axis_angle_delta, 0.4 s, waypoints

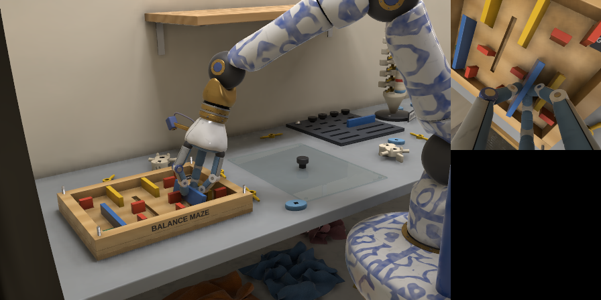R 364 406 46, 3 35 -94, -1 -94 -35, 4, tips 0 -15 147, 7 6 144, -4 6 145. Base. Camera -450 831 433, 81 -50 -32, -54 -84 -3

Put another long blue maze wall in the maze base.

position: -0.1 -0.4 -0.7; gripper: 0.5; thumb: 0.0 1.9 -1.0; index: -1.7 -1.1 -1.3; middle: 1.7 -1.4 -1.4
base: 0.0 0.0 0.0
